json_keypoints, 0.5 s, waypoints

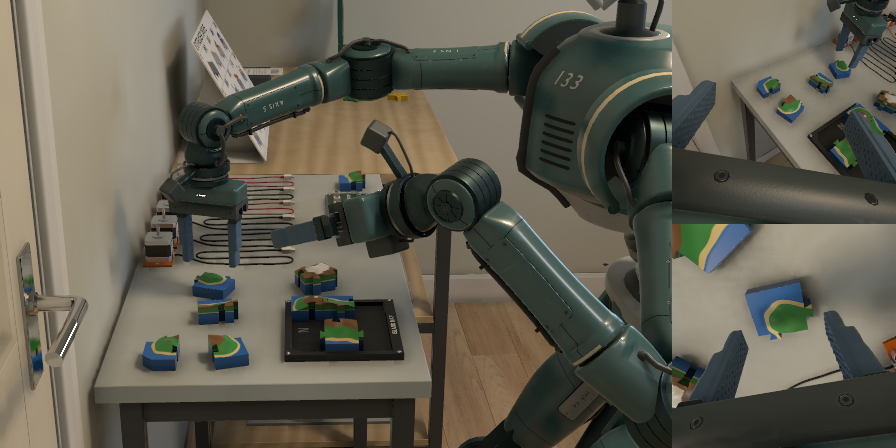R 603 -134 60, -1 0 -100, 94 -34 0, 66. L 448 237 246, 70 -60 -40, -68 -73 -10, 110. Base. Camera 477 1352 673, -4 -93 -35, -100 4 0
{"right": {"points": [603.7, -133.9, 180.3, 562.4, -119.5, 60.5, 643.4, -149.1, 60.1]}, "left": {"points": [364.4, 308.6, 293.0, 403.8, 189.5, 239.3, 492.1, 284.1, 251.8]}, "base": [0.0, 0.0, 0.000]}

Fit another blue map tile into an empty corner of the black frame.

{"right": {"points": [600.9, -134.4, 140.9, 560.1, -120.0, 20.9, 640.8, -150.5, 20.9]}, "left": {"points": [364.1, 308.5, 293.3, 403.5, 189.4, 239.6, 491.9, 283.9, 252.1]}}
